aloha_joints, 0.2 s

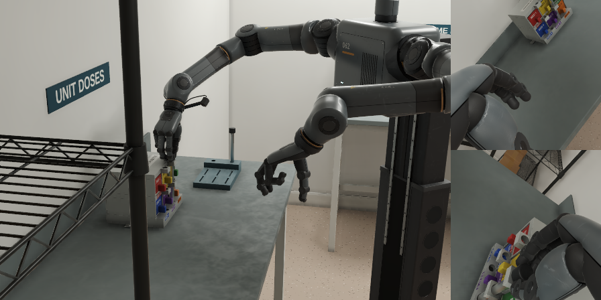R joints 57 72 -78 78 -58 35 132, 616 -251 183, 1 2 -100, 71 70 2, 16, tips 17 30 124, 25 64 125, 6 61 124, -14 43 56. L joints 26 89 -33 117 102 -48 -26, 522 290 252, 0 1 -100, -58 81 1, 72, tips 17 -2 124, 28 -91 125, 6 -91 124, -13 -40 66. Torso joints 824. Base. Camera 1152 1401 771, -38 -87 -31, -92 40 0
[0.459, 1.549, -0.578, 2.045, 1.773, -0.843, -0.450, 0.75, 0.017, -0.002, 0.124, 0.028, -0.091, 0.125, 0.006, -0.091, 0.124, -0.013, -0.040, 0.066, 0.993, 1.257, -1.353, 1.365, -1.014, 0.604, 2.313, 0.16, 0.017, 0.030, 0.124, 0.025, 0.064, 0.125, 0.006, 0.061, 0.124, -0.014, 0.043, 0.056, 0.824, 0.000, 0.000, 0.000]

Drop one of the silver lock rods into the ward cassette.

[0.458, 1.550, -0.578, 2.046, 1.773, -0.842, -0.450, 0.75, 0.017, -0.002, 0.124, 0.028, -0.091, 0.125, 0.006, -0.091, 0.124, -0.013, -0.040, 0.066, 0.996, 1.259, -1.354, 1.368, -1.016, 0.605, 2.317, 0.18, 0.017, 0.029, 0.124, 0.025, 0.064, 0.125, 0.006, 0.061, 0.124, -0.014, 0.043, 0.056, 0.824, 0.000, 0.000, 0.000]
